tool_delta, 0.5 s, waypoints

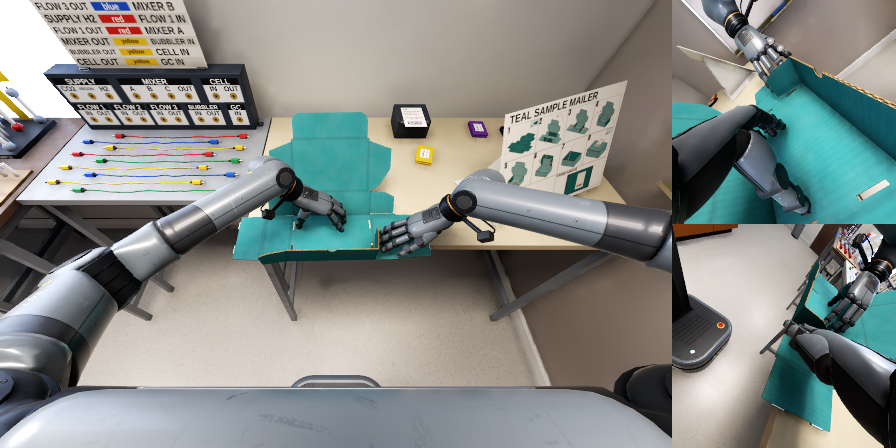R 221 597 345, 17 98 -2, -98 17 6, 28, tips 58 103 74, 33 142 97, 6 152 102, -22 144 97. L -43 607 422, 4 100 2, -100 4 0, 96, tips 17 14 121, 29 -104 124, 6 -105 125, -18 -106 121. Base. Head 0 55. Camera 1483, 0 82 58, 100 0 0

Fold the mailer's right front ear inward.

R475544488500499494501i500501499m500501499r500501499 L502506521498503500491t501493502i500500500m500508502r500500500 B500500500 E501500
